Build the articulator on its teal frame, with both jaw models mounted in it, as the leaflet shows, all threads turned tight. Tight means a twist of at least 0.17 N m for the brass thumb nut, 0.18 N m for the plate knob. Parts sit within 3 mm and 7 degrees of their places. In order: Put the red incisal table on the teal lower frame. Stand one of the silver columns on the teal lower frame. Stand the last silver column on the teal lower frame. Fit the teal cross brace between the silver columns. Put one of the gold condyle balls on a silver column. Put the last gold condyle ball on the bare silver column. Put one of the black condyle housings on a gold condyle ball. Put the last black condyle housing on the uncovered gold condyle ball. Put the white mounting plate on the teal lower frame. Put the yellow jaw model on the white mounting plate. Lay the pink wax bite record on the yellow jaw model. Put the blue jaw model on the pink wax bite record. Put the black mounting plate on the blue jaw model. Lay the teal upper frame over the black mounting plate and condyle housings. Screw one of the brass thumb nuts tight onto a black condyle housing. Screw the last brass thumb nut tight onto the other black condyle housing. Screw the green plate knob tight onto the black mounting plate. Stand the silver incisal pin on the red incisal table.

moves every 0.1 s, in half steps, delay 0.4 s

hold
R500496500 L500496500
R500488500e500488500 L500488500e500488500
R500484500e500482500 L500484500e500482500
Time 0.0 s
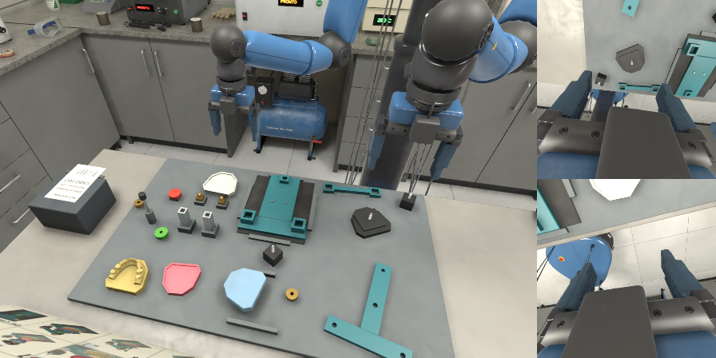C543 R481621414500600500403500526094e545582457 L561594349500600500403500526094e618560399

R500490500 L500490500
L501498503
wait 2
R500490500
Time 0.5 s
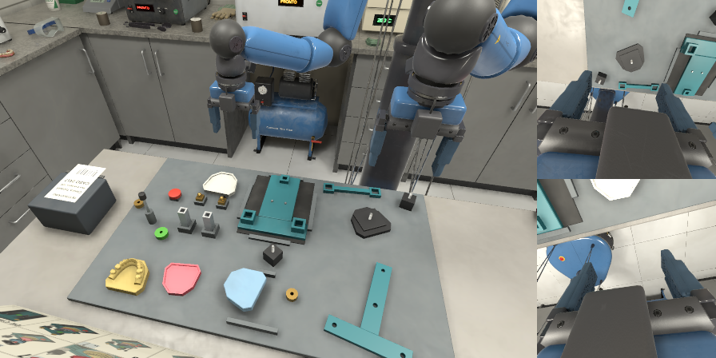C543 R481618413500600500403500526094e545580457 L561591348500600500403500526094e618557399

R502480501
hold
hold
R500498500
hold
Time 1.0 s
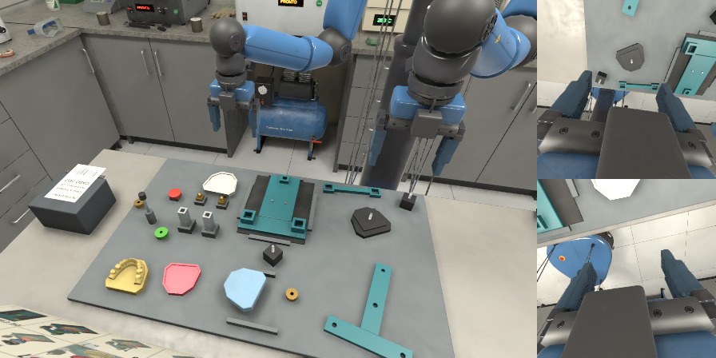C543 R481617413500600500403500526094e545580457 L561591349500600500403500526094e618557399

hold
hold
B501498500
B502492501
B504482501
B507473502
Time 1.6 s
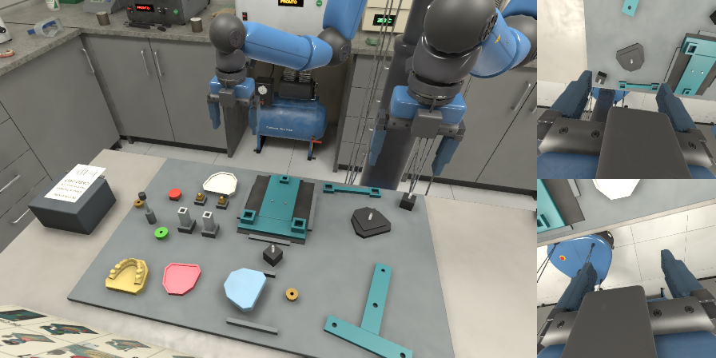C543 R481616413500600500403500526094e544580456 L561591349500600500403500526094e618557399

R490506501 B509465503
B511458503
B513451503
B514446504
B514444505
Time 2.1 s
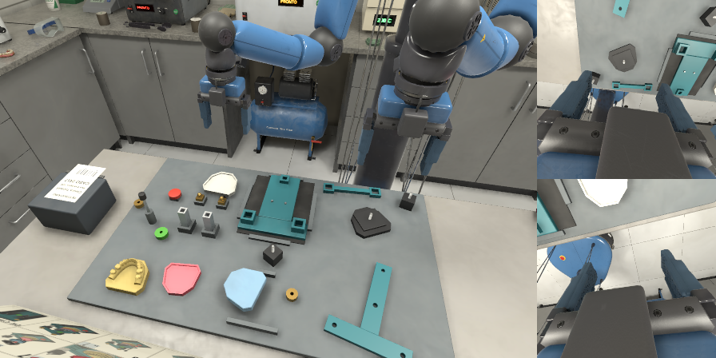C543 R473615413499600500403499525094e537580456 L553591349499600500403499525094e611557399

B515442505
B516440505
B516440505
B515443504
B514446504
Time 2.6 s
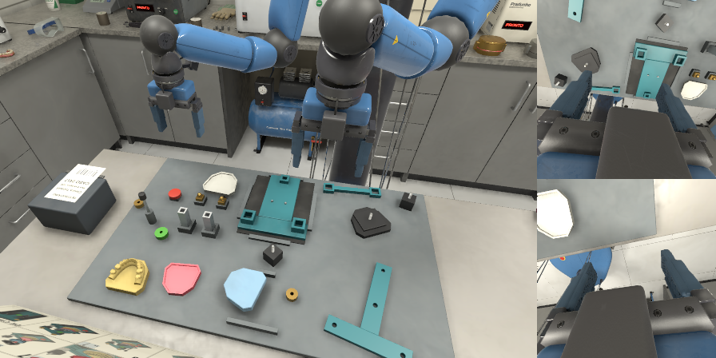C543 R443616411500600500403500524094e509580455 L524591348500600500403500524094e584557399

B512451504
B511456503
B509464503
B507471502
B505480502
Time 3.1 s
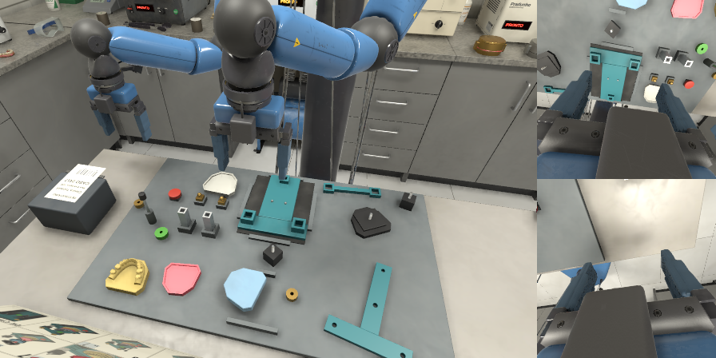C543 R410616408500600500402500522094e476580453 L493591346500600500402500522094e551557398

B503488501
L507498499
hold
hold
hold
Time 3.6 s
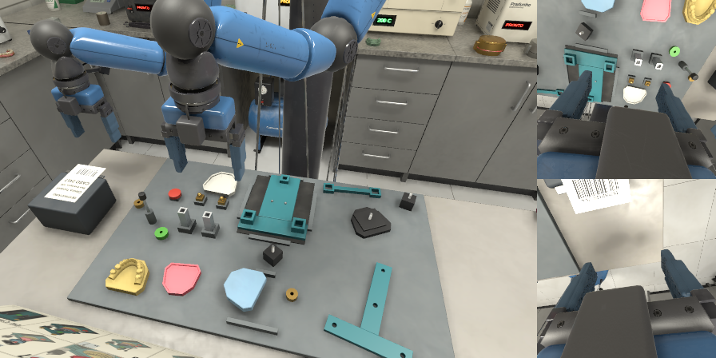C543 R394616406500600500402500521094e457580452 L477591345500600500402500521094e533557398

hold
hold
hold
hold
hold
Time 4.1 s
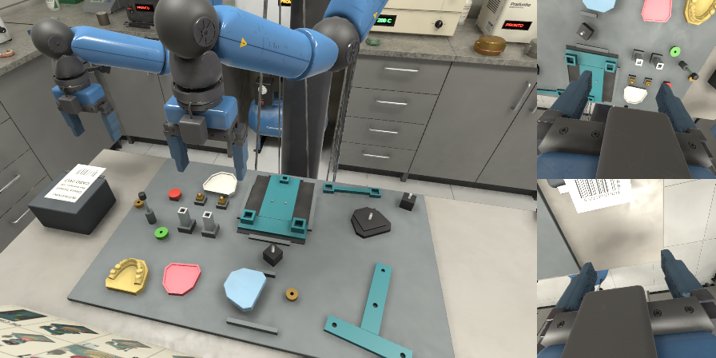C543 R395615406500600500402500521094e456580452 L478591345500600500402500521094e532557398

hold
R507500483500516500500 L517516498500510500500
R516502463500534500500 L537536495500522500500
R534504439500550500500 L564558492500532500500
R555502421500564500460 L587574491500536500460
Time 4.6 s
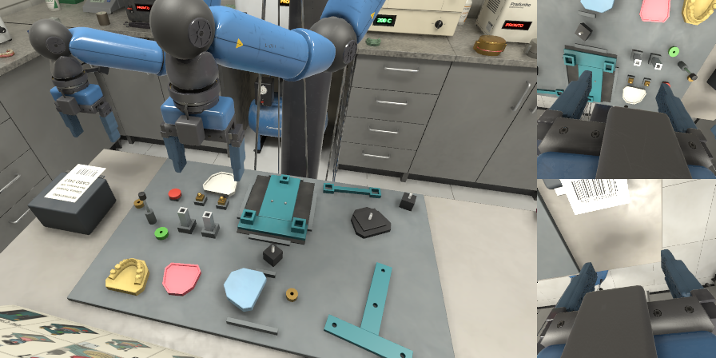C543 R394616406500600500402500521094e456580452 L477591345500600500402500521094e532557398

R577498423500570500460 L601578499500540500460
R589496437500574500460 L607572509500544500460
R598500458498576499500 L609558526500548500460
R602508472498574499460 L609544542500554500461
R603522479498572499473 L605528558498560499500
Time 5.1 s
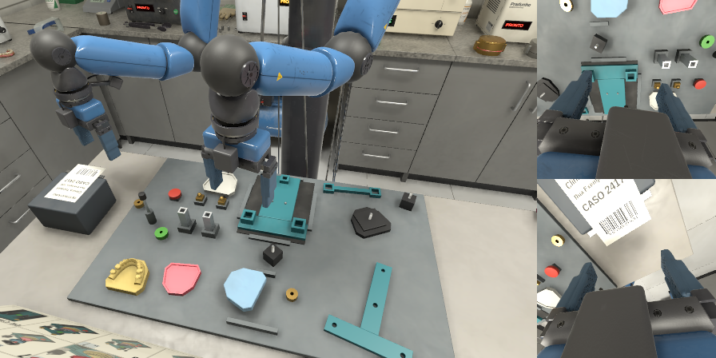C543 R403617391500600500420500560094e456580448 L493605344500600500411500545093e542565401

R600536480498570499500 L601516569498560499500
R591548480498564499500 L600514576500558500500
R576552478498558499500 L599516577501556498500
R550540480498546499500 L599526573501552498500
R526524489501532498500 L599536564501548498500
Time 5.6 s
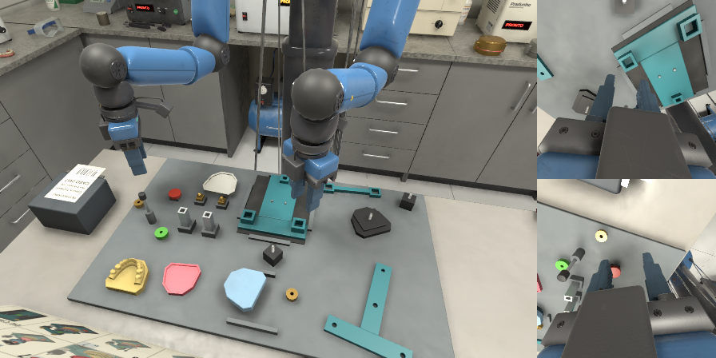C543 R431620381499600500478500598046e464581450 L523618354499600500445500583034e562578418

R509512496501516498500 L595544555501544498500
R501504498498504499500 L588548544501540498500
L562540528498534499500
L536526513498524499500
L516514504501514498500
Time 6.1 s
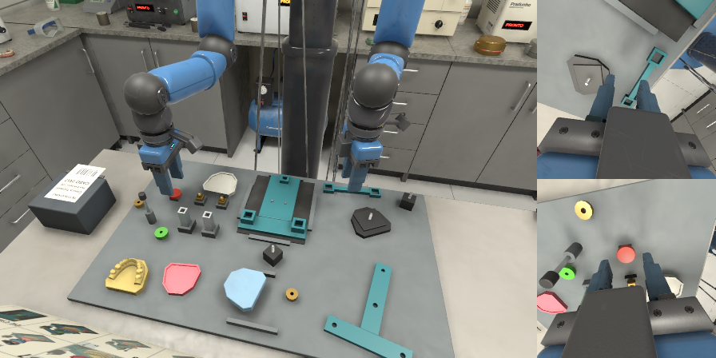C543 R446630376500600501521499598046e468581452 L551625373499600500491500600034e578582444

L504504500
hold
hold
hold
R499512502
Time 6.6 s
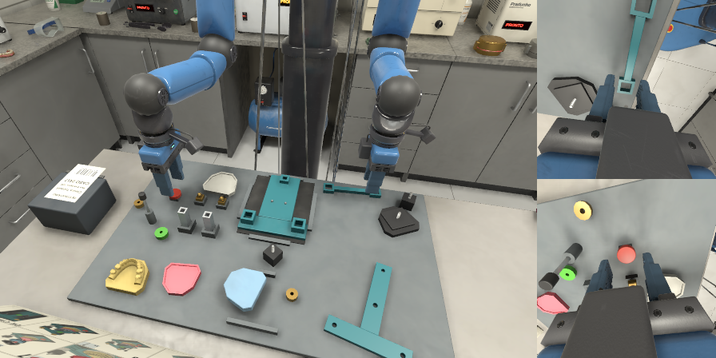C543 R446630376500600500521500598046e468581452 L563633379500600500515500599034e580581457

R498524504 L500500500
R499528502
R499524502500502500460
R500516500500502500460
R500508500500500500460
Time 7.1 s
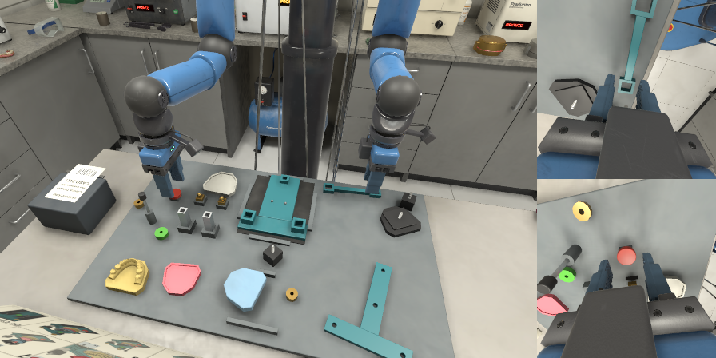C543 R445632376500600500521500598046e468581452 L563633379500600500514500599034e580581456

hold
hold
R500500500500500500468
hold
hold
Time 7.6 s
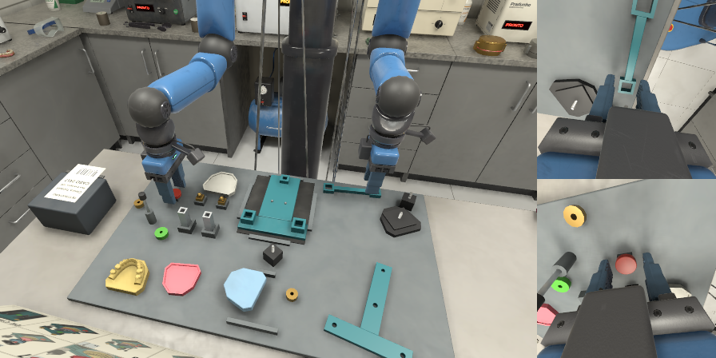C543 R445637376500600500522500598039e468582453 L563633379500600500514500599034e580581456

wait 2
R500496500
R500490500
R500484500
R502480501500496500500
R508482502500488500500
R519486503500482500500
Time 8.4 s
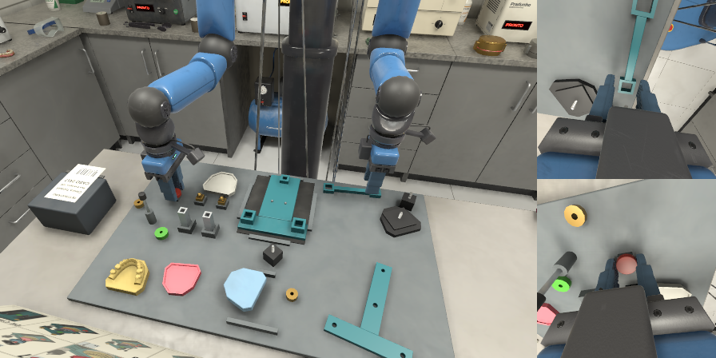C543 R445636376500600500522500598028e468582453 L563633379500600500514500599034e580581456

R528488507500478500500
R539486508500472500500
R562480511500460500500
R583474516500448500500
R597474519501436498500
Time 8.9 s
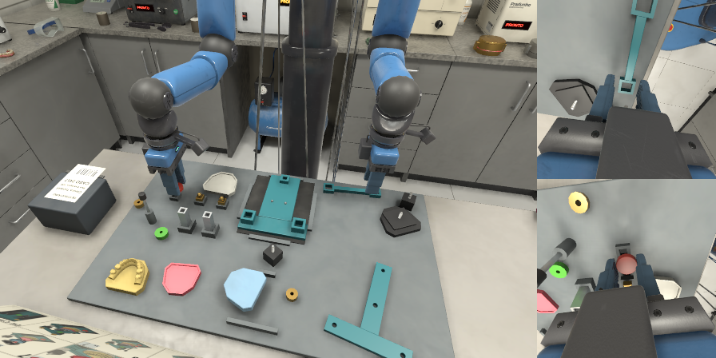C543 R448632377500600500512500599028e469582454 L563633379500600500514500599034e580581456

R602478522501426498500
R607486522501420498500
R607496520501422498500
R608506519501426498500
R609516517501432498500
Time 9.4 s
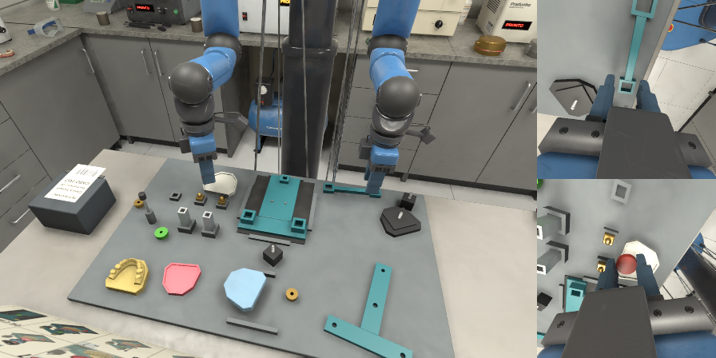C543 R469626381499600500464500593028e471582459 L563633379500600500514500599034e580581456

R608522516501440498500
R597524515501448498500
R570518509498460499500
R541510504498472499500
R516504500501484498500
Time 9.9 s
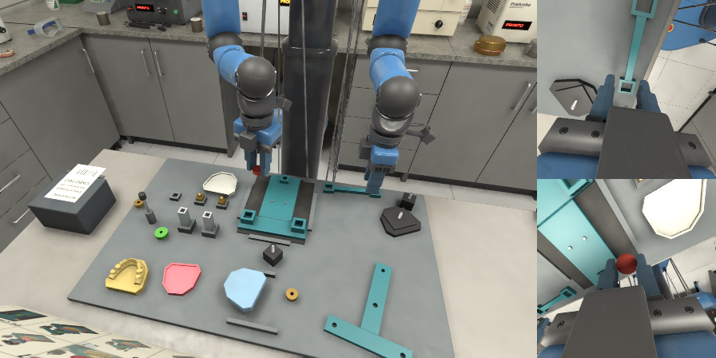C543 R499627386499600500412499548028e472582461 L563633379500600500514500599034e580581456

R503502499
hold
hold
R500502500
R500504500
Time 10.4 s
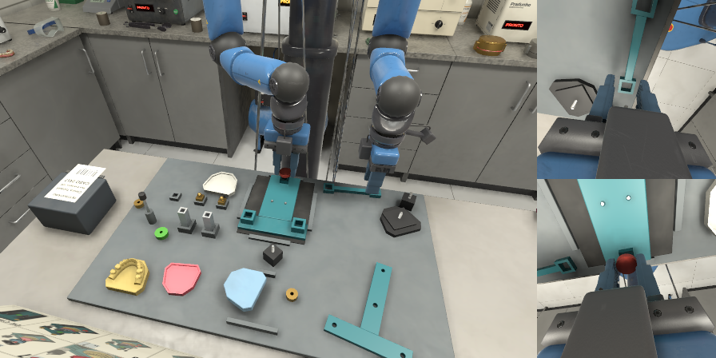C543 R512630388500600500402500521028e474582458 L563633379500600500514500599034e580581456

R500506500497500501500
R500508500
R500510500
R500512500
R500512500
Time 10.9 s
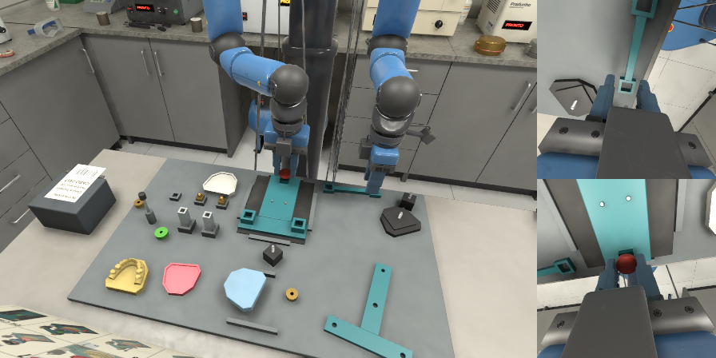C543 R512631388500600500402500522028e475582458 L563633379500600500514500599034e580581456

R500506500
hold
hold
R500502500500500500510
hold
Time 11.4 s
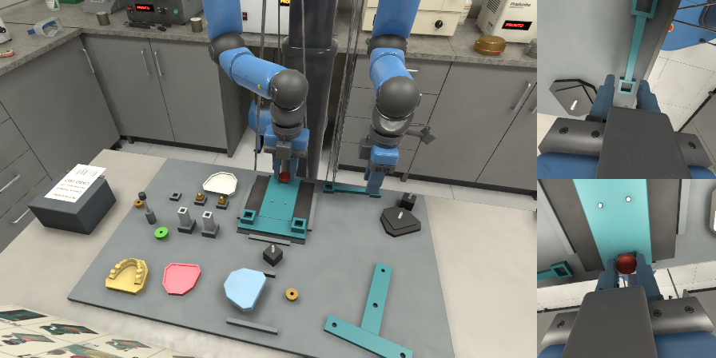C543 R512634388499600499402500521028e474582459 L563633379500600500514500599034e580581456

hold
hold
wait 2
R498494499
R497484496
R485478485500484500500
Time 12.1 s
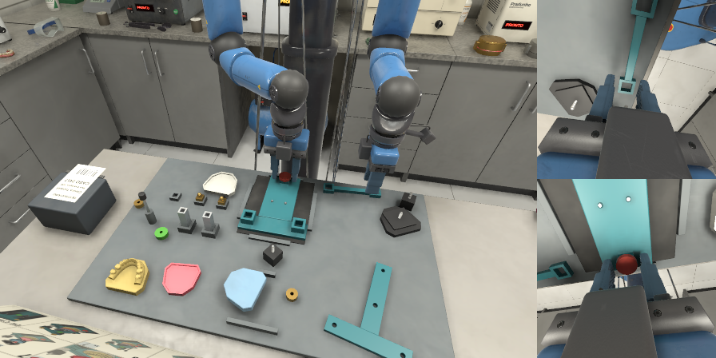C543 R512634388499600499402499521038e474582459 L563633379500600500514500599034e580581456

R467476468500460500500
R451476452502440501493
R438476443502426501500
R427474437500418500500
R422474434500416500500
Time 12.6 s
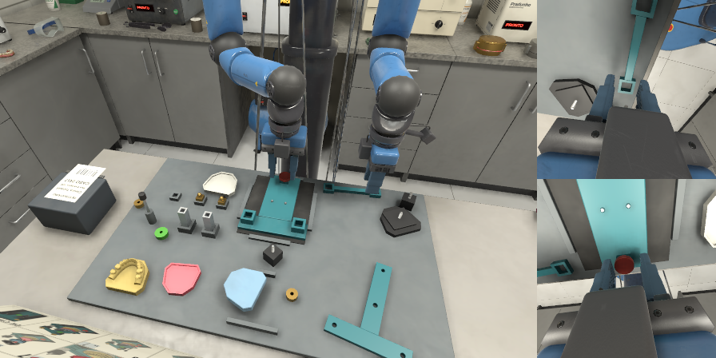C543 R509631386500600499401500512038e474582458 L563633379500600500514500599034e580581456

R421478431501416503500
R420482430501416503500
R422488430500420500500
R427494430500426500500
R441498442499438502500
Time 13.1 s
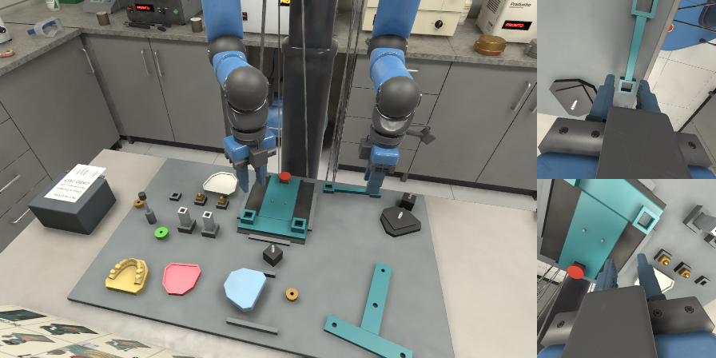C543 R491624369500600500418500443031e475581448 L563633379500600500514500599034e580581456

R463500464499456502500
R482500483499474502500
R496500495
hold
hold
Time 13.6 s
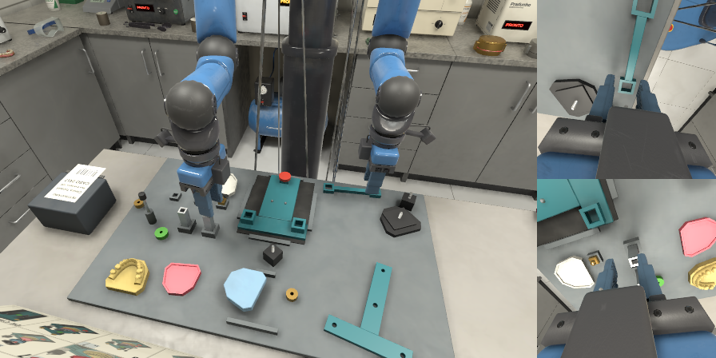C543 R471622351500600501471501404031e472576431 L563633379500600500514500599034e580581456

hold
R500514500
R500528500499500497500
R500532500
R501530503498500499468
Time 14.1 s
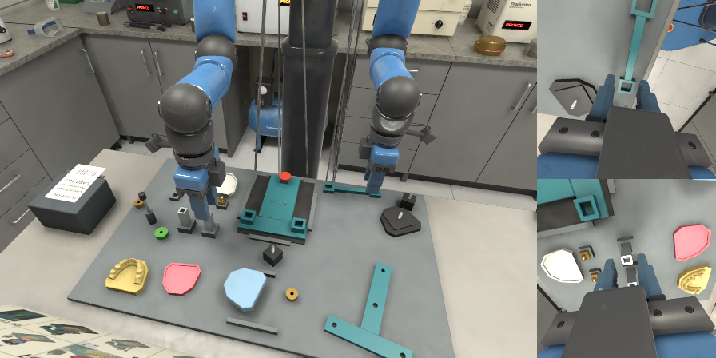C543 R470622350499600500478500402031e471575429 L563633379500600500514500599034e580581456

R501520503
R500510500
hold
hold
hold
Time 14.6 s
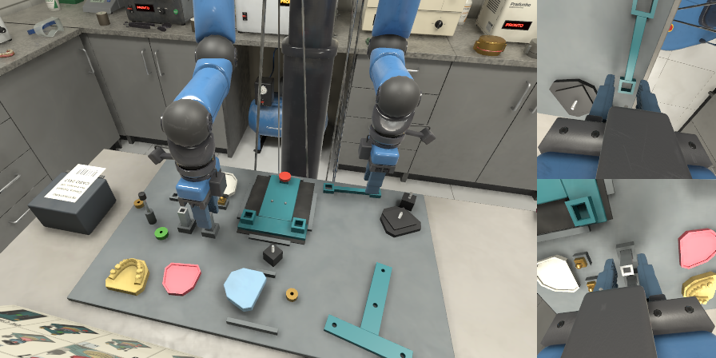C543 R470629350501600500479500402031e471576430 L563633379500600500514500599034e580581456

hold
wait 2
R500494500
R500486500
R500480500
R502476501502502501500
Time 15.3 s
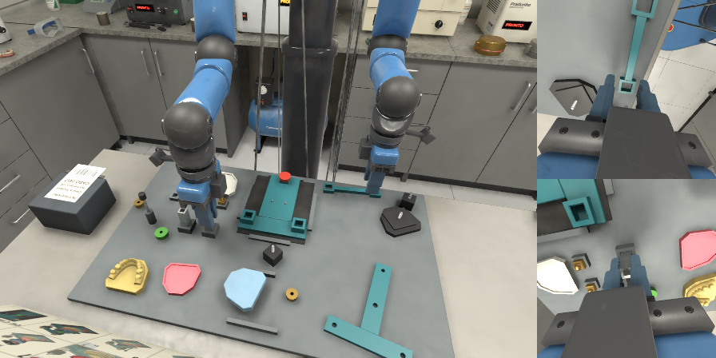C543 R470630350501600499478500402015e471576430 L563633379500600500514500599034e580581456

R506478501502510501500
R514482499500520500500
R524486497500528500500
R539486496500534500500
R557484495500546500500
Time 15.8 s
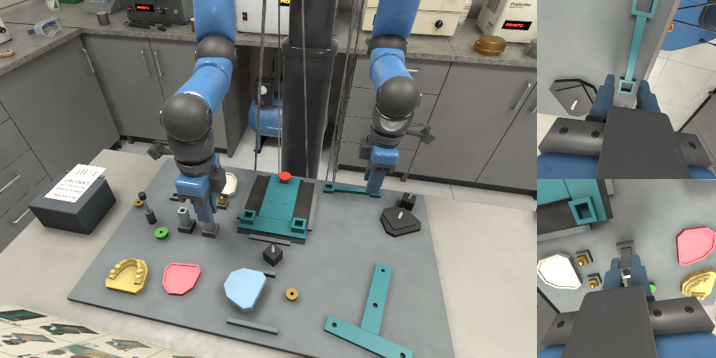C543 R471626350500600500477500403015e471576430 L563633379500600500514500599034e580581456

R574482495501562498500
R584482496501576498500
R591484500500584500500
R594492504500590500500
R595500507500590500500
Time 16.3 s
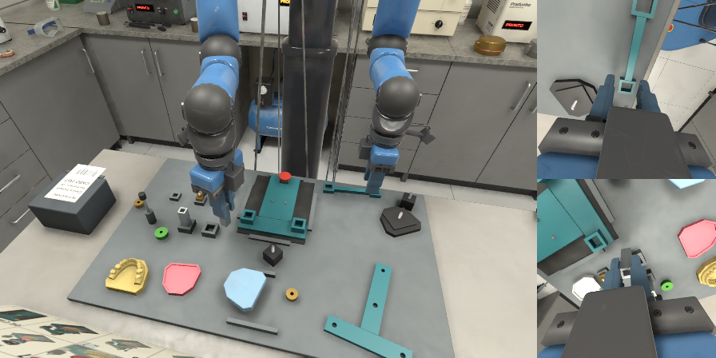C543 R481621349500600500444500417015e474575428 L563633379500600500514500599034e580581456

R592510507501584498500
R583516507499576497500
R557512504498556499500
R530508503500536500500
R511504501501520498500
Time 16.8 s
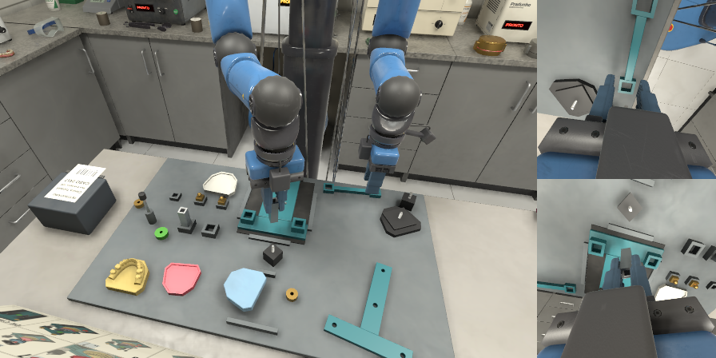C543 R507619350499600500401499483015e483573425 L563633379500600500514500599034e580581456

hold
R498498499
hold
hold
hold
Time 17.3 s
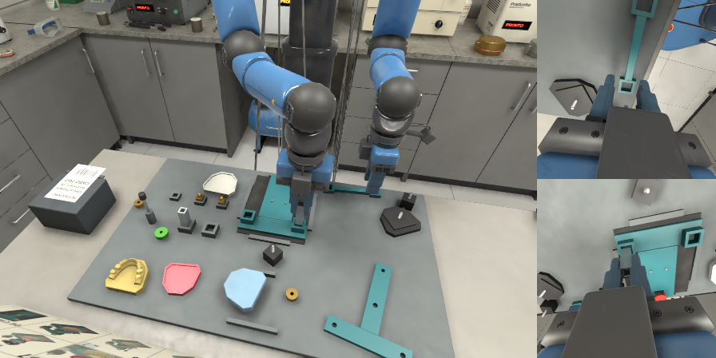C543 R518622351500600500402500522015e488572424 L563633379500600500514500599034e580581456

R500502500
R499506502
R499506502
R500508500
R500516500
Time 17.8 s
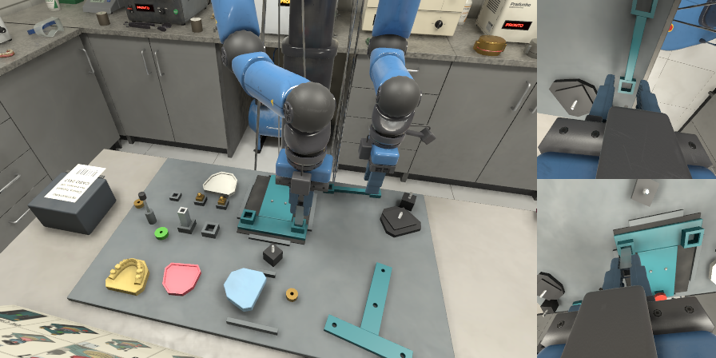C543 R518622350500600500402500522015e488571424 L563633379500600500514500599034e580581456

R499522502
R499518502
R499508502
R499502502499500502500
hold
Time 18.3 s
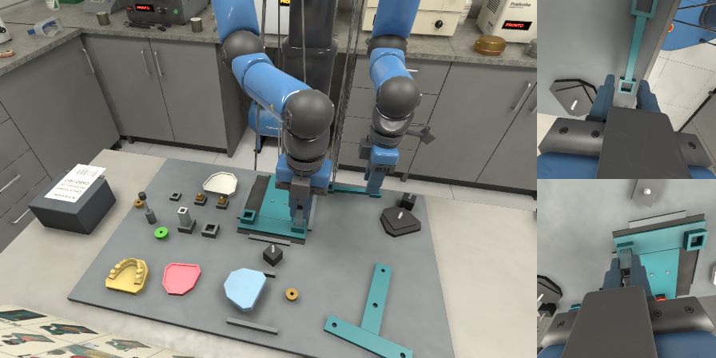C543 R518626351500600500402500522015e488572424 L563633379500600500514500599034e580581456

R500502500500500500500
hold
R500502500500500500511
hold
hold
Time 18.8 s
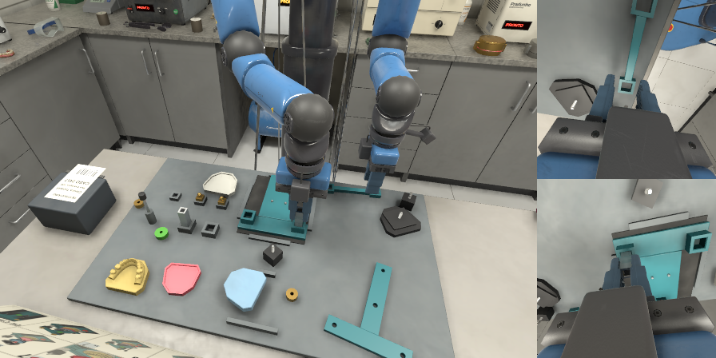C543 R518627351500600499402500522015e487572425 L563633379500600500514500599034e580581456

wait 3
R499498502
R499492502
R500484500
R500476500
R497472501
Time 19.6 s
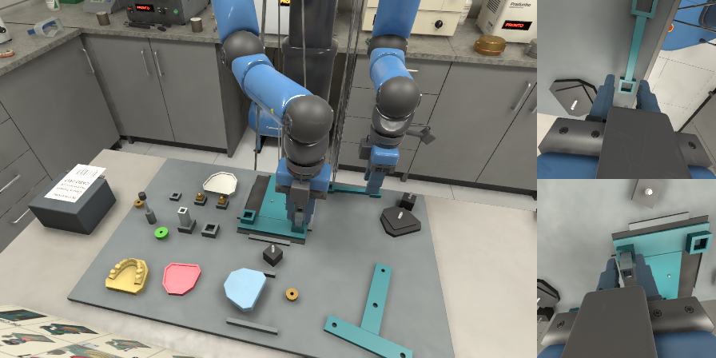C543 R518628351500600499402500522026e487572425 L563633379500600500514500599034e580581456

R488476500
R476484503
R464488503
R452492503500500500506
R432494503
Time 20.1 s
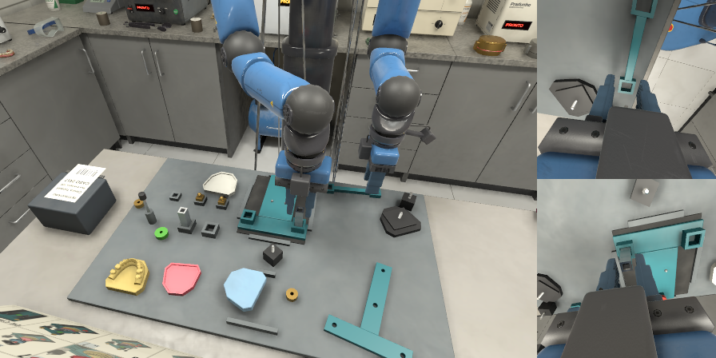C543 R518623351500600499402500522026e487572425 L563633379500600500514500599034e580581456

R412496506
R396498507
R385500505
R382504503
R383508504502500501500
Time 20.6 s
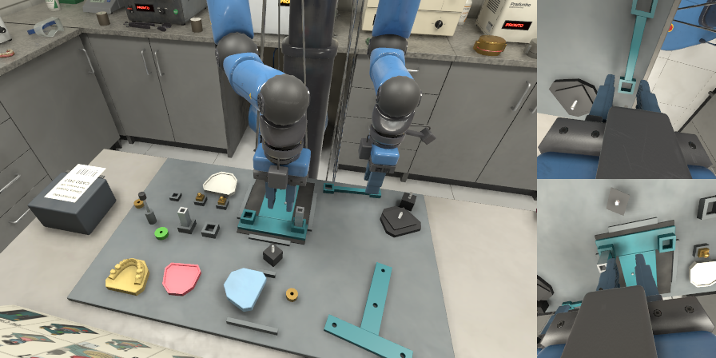C543 R506620351500600499402500522026e482574427 L563633379500600500514500599034e580581456

R389508503
R399510501
R425508500500500500500
R454504500
R479502500
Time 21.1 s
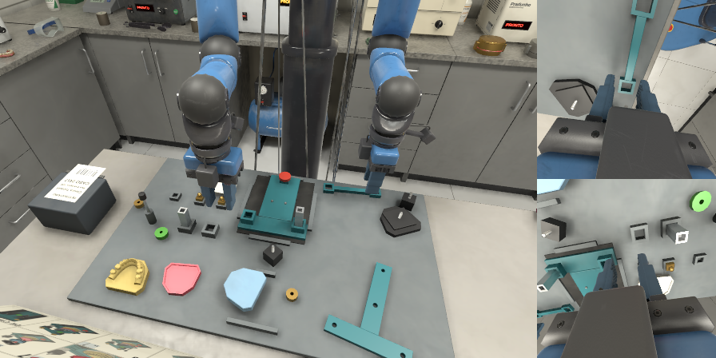C543 R474620353501600500402501522032e472576432 L563633379500600500514500599034e580581456

R496500500
hold
hold
R500514500
R500528500
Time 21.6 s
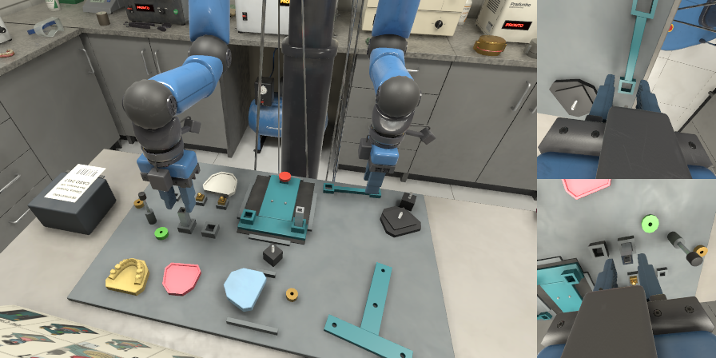C543 R457622353501600500402501521032e467576431 L563633379500600500514500599034e580581456

R500532500
R500530500500500500468
R502520501
R501510503
hold
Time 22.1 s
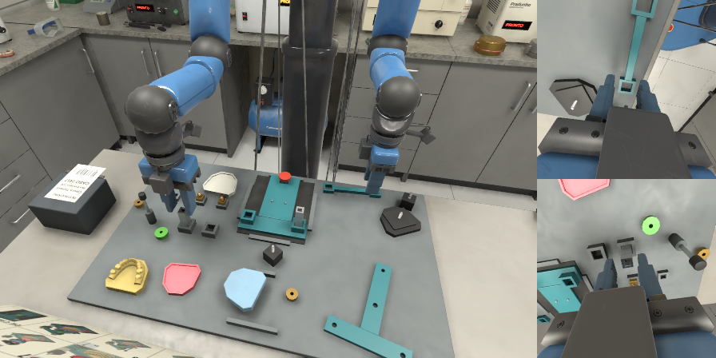C543 R457625353501600500402501522032e467576432 L563633379500600500514500599034e580581456

hold
R500500500
hold
hold
hold
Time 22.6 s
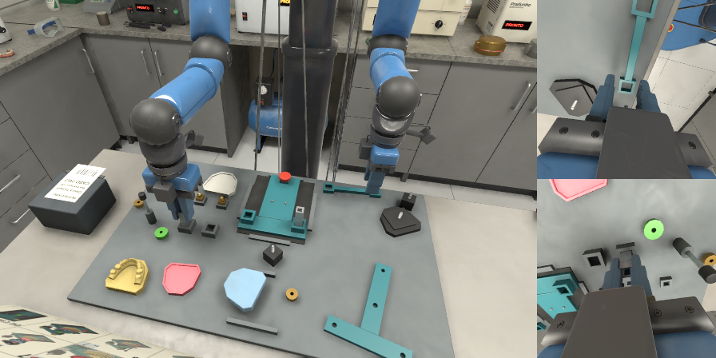C543 R457630353501600500402501522016e467576432 L563633379500600500514500599034e580581456

R500496500 L479498505
R500490500 L458496509
R500484500 L454498509498498499500
R500482500 L461500508
R500480500 L478500506
R502480501 L495500502
R509484500
